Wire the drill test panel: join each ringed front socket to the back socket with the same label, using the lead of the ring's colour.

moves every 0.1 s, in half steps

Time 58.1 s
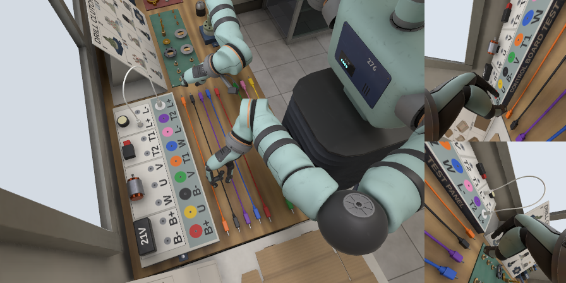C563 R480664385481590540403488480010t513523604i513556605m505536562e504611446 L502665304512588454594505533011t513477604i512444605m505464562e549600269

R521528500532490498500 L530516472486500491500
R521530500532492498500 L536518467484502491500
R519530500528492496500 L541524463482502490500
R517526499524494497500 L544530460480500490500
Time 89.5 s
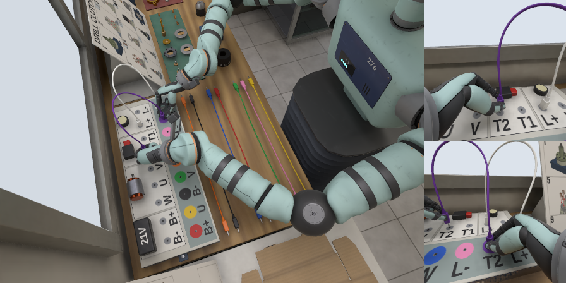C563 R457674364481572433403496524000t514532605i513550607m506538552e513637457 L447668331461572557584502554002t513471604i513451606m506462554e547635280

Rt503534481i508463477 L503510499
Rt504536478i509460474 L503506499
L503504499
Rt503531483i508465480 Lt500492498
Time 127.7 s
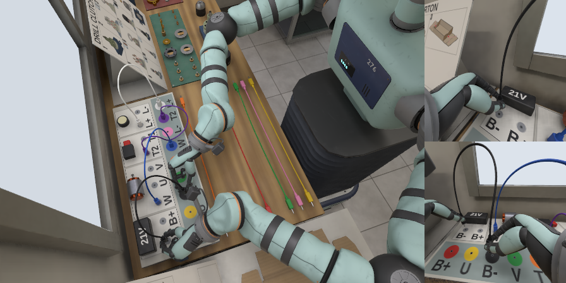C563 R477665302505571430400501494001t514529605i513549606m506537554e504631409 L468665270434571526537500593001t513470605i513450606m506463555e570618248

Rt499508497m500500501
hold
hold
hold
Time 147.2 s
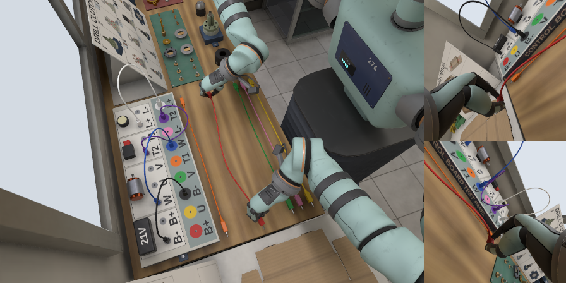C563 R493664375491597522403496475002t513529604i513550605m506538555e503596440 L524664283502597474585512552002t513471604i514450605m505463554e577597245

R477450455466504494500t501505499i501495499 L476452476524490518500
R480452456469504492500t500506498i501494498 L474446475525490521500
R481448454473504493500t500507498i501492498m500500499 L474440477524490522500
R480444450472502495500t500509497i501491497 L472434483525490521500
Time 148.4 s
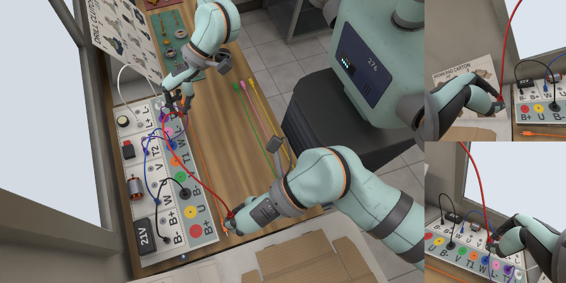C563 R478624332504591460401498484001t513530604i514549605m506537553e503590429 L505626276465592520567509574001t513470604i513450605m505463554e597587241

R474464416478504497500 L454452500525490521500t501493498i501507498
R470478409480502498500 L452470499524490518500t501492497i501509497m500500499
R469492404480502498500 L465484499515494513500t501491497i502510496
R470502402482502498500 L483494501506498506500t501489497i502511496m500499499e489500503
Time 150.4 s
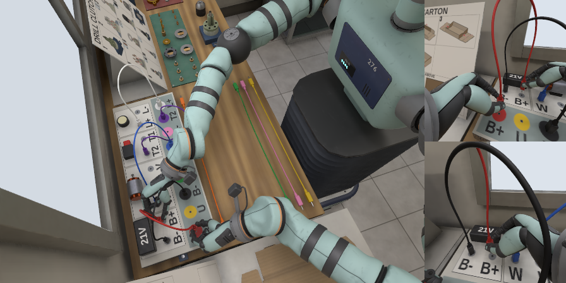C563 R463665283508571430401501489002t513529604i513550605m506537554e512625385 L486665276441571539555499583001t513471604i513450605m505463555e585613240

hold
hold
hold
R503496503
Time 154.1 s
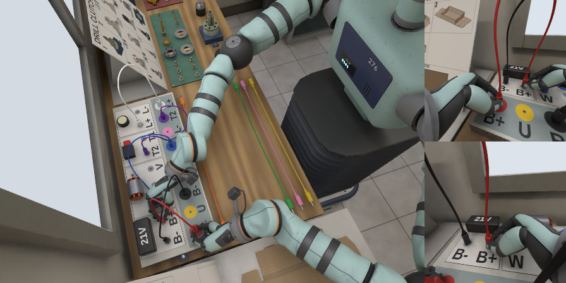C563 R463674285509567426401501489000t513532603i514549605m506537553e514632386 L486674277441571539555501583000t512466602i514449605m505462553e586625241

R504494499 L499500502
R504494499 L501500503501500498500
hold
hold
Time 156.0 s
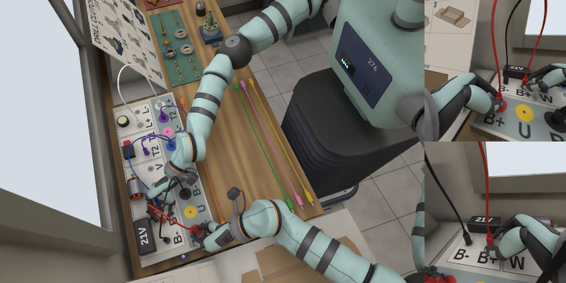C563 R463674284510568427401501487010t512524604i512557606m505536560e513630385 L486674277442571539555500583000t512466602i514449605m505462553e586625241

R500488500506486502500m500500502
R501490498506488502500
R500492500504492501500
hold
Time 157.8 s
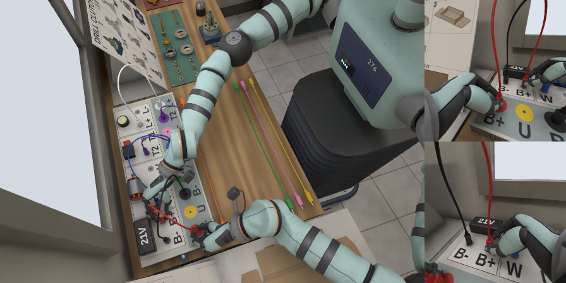C563 R463672284516571431402500478003t512528605i513551606m505536562e513627384 L486674277442571539555500583000t512466602i514449605m505462553e586625241

Rt501505500i501494500
Rt500503499i500497499
Rt501507497i501492497m500500499
Rt501512495i502488495m500500497
Rt501514495i502486495
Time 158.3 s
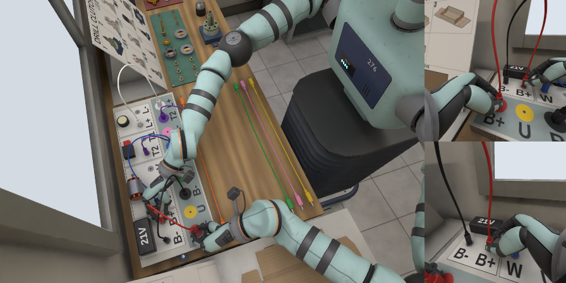C563 R463672284516571431402500478001t513529604i513549605m505536560e513627384 L486674277442571539555500583000t512466602i514449605m505462553e586625241

Rm500500497
Rm500500497
hold
Rm500500497
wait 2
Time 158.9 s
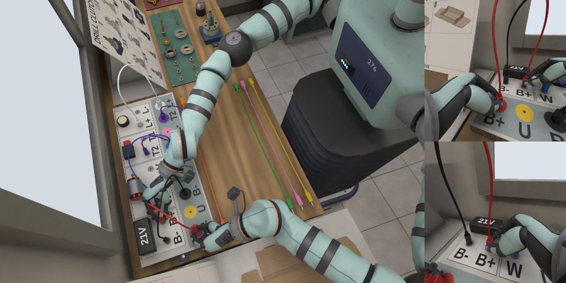C563 R463672284516571431402500478001t512529604i513549606m505537555e513627384 L486674277442571539555500583000t512466602i514449605m505462553e586625241

R505496504t504525489i505476488m500501498
R507498504t506538477i508464475
R507506504t508542470i511460467
R507514504t508542470i511459467m500500499
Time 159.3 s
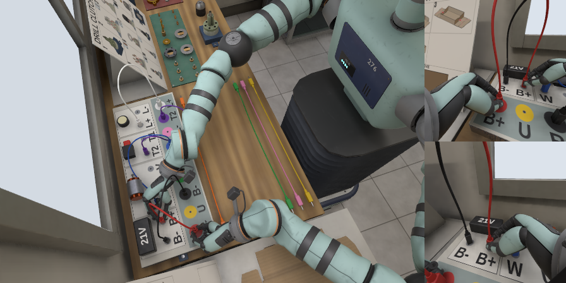C563 R463673284516571431402500478000t513532604i513549605m505538554e513627384 L486674277442571539555500583000t512466602i514449605m505462553e586625241

R508522502
R508526502t507539472i511457466
R506530502t506539471
R504528499
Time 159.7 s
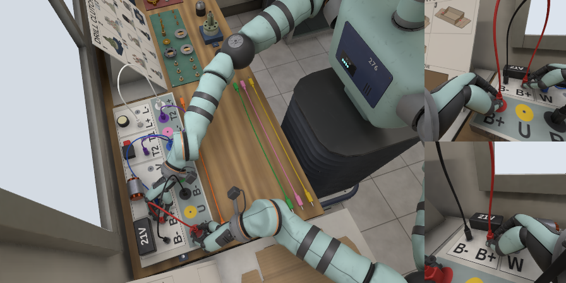C563 R463675284515570430402499478000t516534603i513552606m505537553e514629384 L486674277441571539555500583000t512466602i514449605m505462553e586625241

R504512501
R504500501
R502494501
R502492501 Lt507470482i506534479
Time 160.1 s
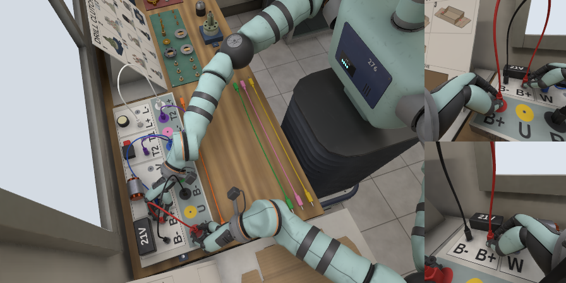C563 R463675284515571431402500478000t515535603i513552606m505537553e514629384 L486674277442571539555500583000t512466602i514449605m505462553e586625241

hold
R503494503
hold
hold
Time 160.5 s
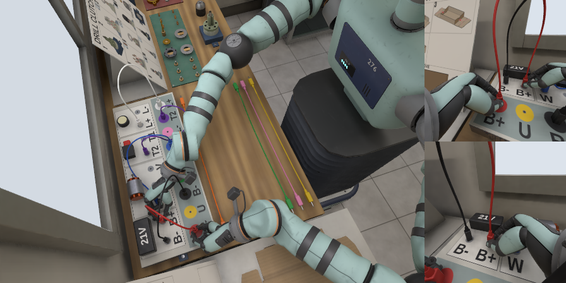C563 R463675284516571431402500478000t515535603i513552606m505537553e513629384 L486674277442571539555500583000t512466602i514449605m505462553e586625241

R503494503
hold
Rt502522489i505473488 Lt503483493i502519492
Rt501500500i500499500 Lt500501500i500501500
Rt500499500i500501500 Li501499500
Rt500499500i500502500 Lt500501500i501498500
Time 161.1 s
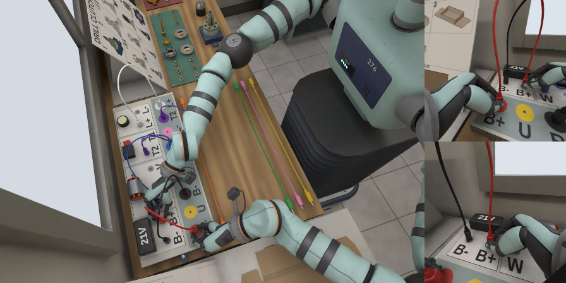C563 R463674284516571431402500478001t515532603i513553606m505537553e513628384 L486674277442571539555500583001t513468603i513447606m505462553e586625241

Rt500499499i500502499 Lt500501500i501499500
Ri500502499 Lt500502500i500498500
Rt500493500i500504499m500500502 Lt500503500i500497500
Rt499491501i500502500m500499506
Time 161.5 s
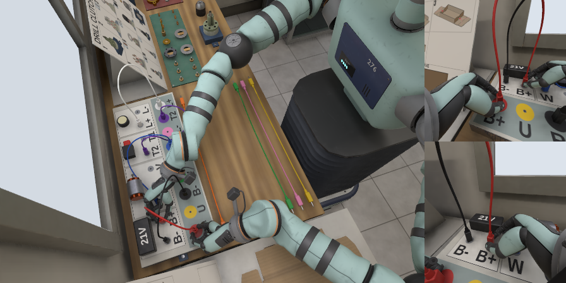C563 R463674284516571431402500478004t515529603i513556605m505537554e513628384 L486674277442571539555500583004t513470603i514445606m505462553e586625241

Rt498493501i500500501m500498506 Lt500504501i499500500m500501503
Ri500499500m500500505 Lt500504501m500501506
Rm500500504 Lt500504501m500501506
Rm500501503 L501494503t500503501m500500504
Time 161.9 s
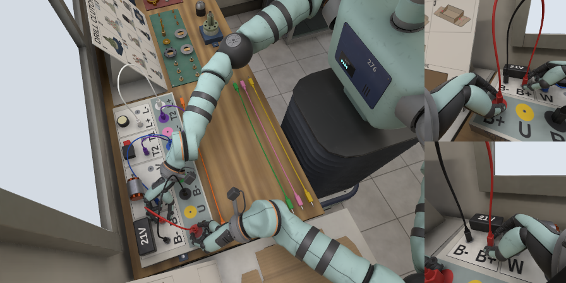C563 R463674284516571431402500478011t513523604i513556605m505536560e513628384 L486674277442571539555500583008t512475604i513444606m505464558e586625241

R505494506t500500501 L501492503m500499503
R504492508 L504490501m500500502
R501480515 L515480500m500500502
R502462528502500501500 L527462500498502499500m500500502
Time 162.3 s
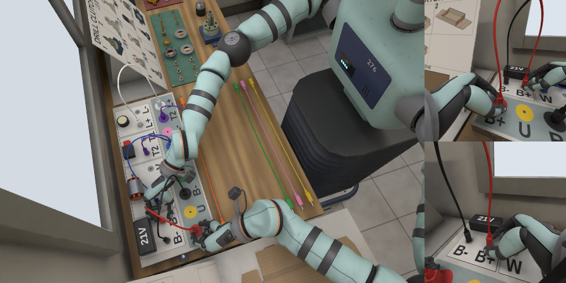C563 R463673285516571431402500478011t513523605i513556605m505537562e512627386 L487672276442571539555500583010t512477605i513444606m505464561e587624241

R509442532508498502500 L535442503493506496500
R525424527515496505500e476444528 L539426510485512489500
R533424521521496507500 L540424513480516485500
R534434519523494507500 L538432512476520484500
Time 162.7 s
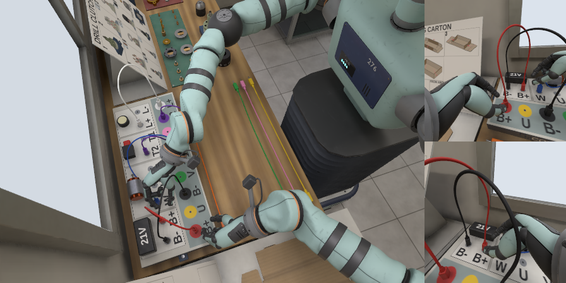C563 R466658291514578439403499476011t513523605i513556605m505537562e506616394 L495658278450579536562504578010t512477605i513444606m505463562e592611238

R529448522521494507500 L535448509476522484500
R519464527517496505500 L534462506476520482500
R514478530511496504500 L534474506474520481500
R513484533510498503500 L532484506474520483500
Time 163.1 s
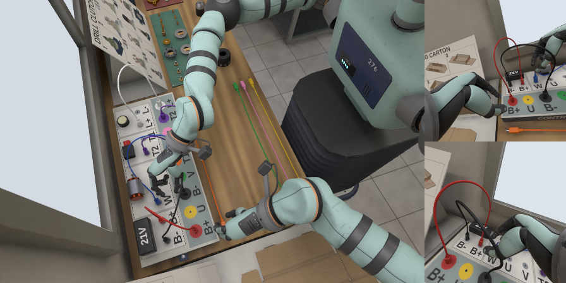C563 R471651296512586450404498473011t513523605i513556605m505537562e504609398 L504650278466590526574509566010t512477605i513444606m505463562e595603238

R512490548512498502500 L530488505478520485500
R514494567516496503500 L528492505481516486500
R516494587519494506500e486470563 L524494503483514488500
R519494598521494507500 L522494503483514488500
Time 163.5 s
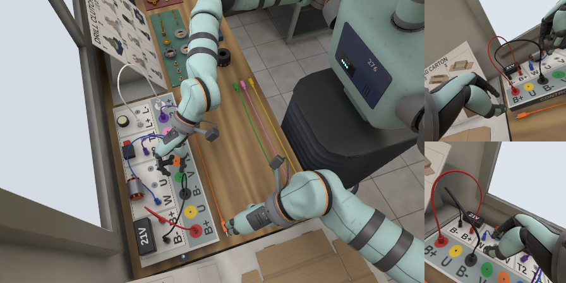C563 R474650310510591460405497470011t513523605i513556605m505537562e502603409 L510649278478596515583510554010t512477605i513444606m505463562e597599238

R520494603523494507500 L522496505485512489500
R518494602523494505500 L520496502484512491500
R518494602523496505500 L520494502484512491500e497488501
R520494603523496507500 L522496503485512489500
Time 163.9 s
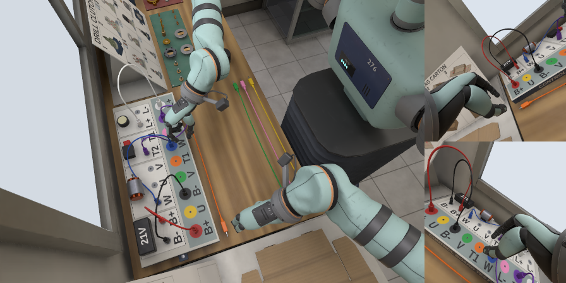C563 R477649333506597476406497466011t513523605i513556605m505537562e501596426 L514649278487599505589510545010t512477605i513444606m505463562e598597238

R520494603523494507500 L522496503485512489500
R518498602525494506500 L520496502485512489500
R518496602525494506500 L520496502485512489500
R518494602523496505500 L522496505487512489500
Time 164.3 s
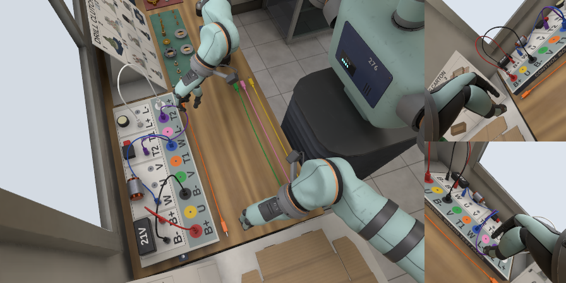C563 R481649356500600494408498462011t513523605i513556605m505537562e505591442 L519648278495600494593507535010t512477605i513444606m505463562e598595238

R520496603523496505500 L522496505486512491500
R520496601523494505500 L522496503484512491500
R519496600523494505500 L520496502485512489500
R519496600523496507500 L520496502485512489500
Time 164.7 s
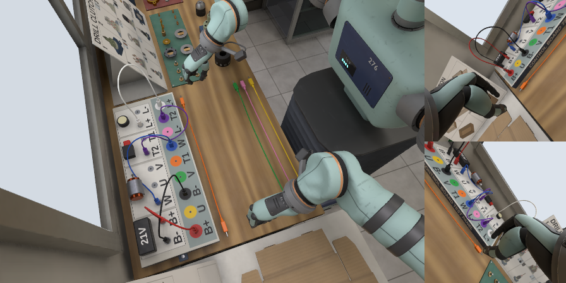C563 R485648379495599510409500458011t513523605i513556605m505537562e512588458 L524648278502598483597503526010t512477605i513444606m505463562e598594239

R519496600523496507500 L520496502484512491500
R518496596523496505500 L522496503486512491500
R515498578520496504500 L518496502488510492500
R510498554513498504500 L512498502492506493500
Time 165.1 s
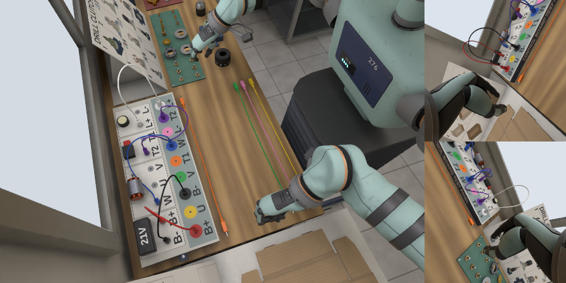C563 R489648400489596525411502455011t513523605i513556605m505537562e523587472 L528648278506596472599499517010t512477605i513444606m505463562e598593239

R505498529508500502500 L506498500
R503498511
hold
hold
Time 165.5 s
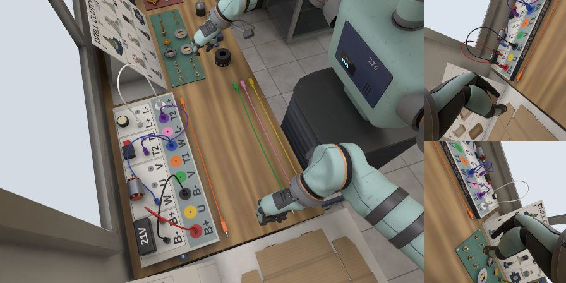C563 R489648404488595529411502455011t513523605i513556605m505537562e525587474 L529648278507595470599497516010t512477605i513444606m505463562e598593239

hold
R502496501
hold
R501496498 L503498499
hold
R501498498
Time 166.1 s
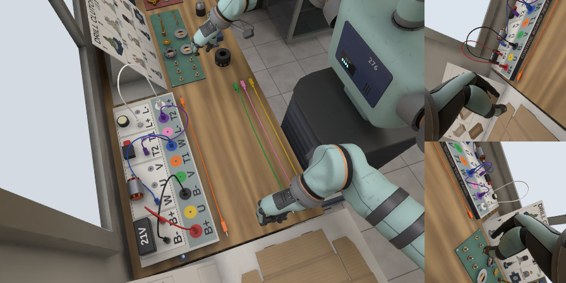C563 R489648403488595529411502455011t513523605i513556605m505537562e525587474 L529648278507595470599497516010t512477605i513444606m505463562e598593239

hold
hold
B499500500
B491504500
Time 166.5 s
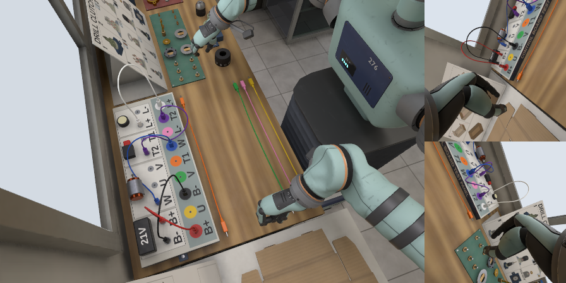C563 R489648403488595529411502455011t513523605i513556605m505537562e525587474 L529648278507595470599497516010t512477605i513444606m505463562e598593239

B478510500
B466516500
L517492499499500502500 B459519500
B460518500
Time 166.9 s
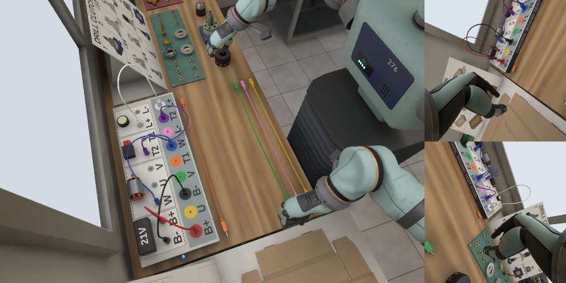C563 R504648402488595528411502455011t513523605i513556605m505537562e540587472 L544648276507595470599497516010t512477605i513444606m505463562e614593237

B469514500
B483507500
hold
hold
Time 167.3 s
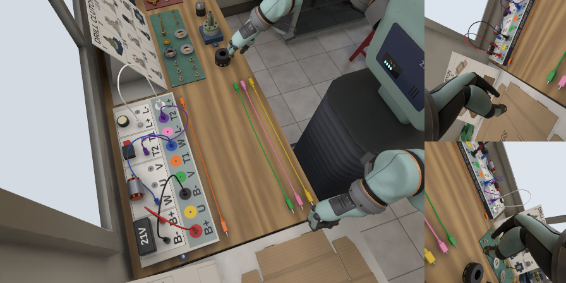C563 R514647400488595529411502455011t513523605i513556605m505537562e549587471 L554648275507595470599498516010t512477605i513444606m505463562e622594236

hold
hold
R515488500
hold
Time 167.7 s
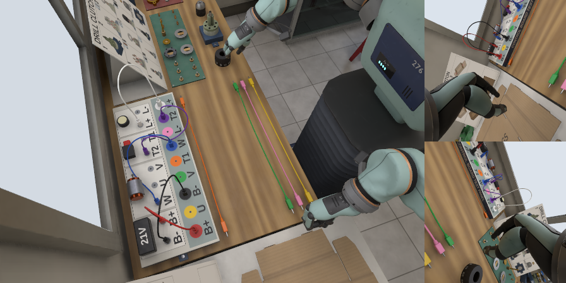C563 R513648401488595528411502455011t513523605i513556605m505537562e549587471 L553648275507595470599497516010t512477605i513444606m505463562e622593236

hold
hold
hold
L503498503
